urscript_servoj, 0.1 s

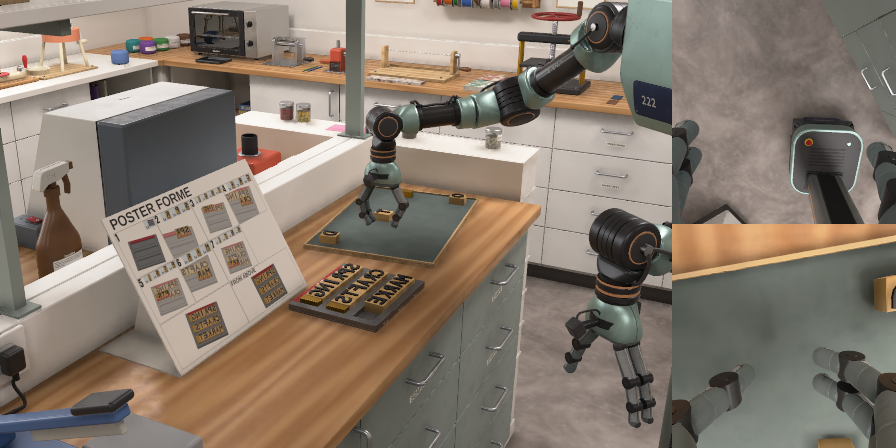R joints 5 52 77 52 -87 41, 421 -568 66, -1 1 -100, 62 -78 -1, 45, tips 0 -31 145, 12 30 146, -12 30 147. L joints 18 8 96 8 -114 91, 497 280 107, 0 0 -100, 0 -100 0, 126, tips 0 75 145, 12 -74 147, -12 -74 147. Torso joints 846. Base. Camera 1280 1063 760, -38 -85 -36, -91 41 0
servoj([0.0811, 0.9026, 1.3401, 0.9070, -1.5126, 0.7199]) # right
rq_move(165) # right
set_thumb([0.000, -0.031, 0.145]) # right
set_index([0.012, 0.030, 0.146]) # right
set_middle([-0.012, 0.030, 0.147]) # right
servoj([0.3072, 0.1390, 1.6805, 0.1465, -1.9867, 1.5879]) # left
rq_move(0) # left
set_thumb([0.000, 0.075, 0.145]) # left
set_index([0.012, -0.074, 0.147]) # left
set_middle([-0.012, -0.074, 0.147]) # left
set_torso([0.846])
set_base([0.000, 0.000, 0.0000])

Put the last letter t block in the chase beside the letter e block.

servoj([0.0155, 1.0150, 1.2325, 1.0415, -1.4159, 0.6019]) # right
set_middle([-0.012, 0.030, 0.146]) # right
servoj([0.3079, 0.1382, 1.6793, 0.1447, -1.9862, 1.5872]) # left
set_base([0.000, 0.000, 0.0003])
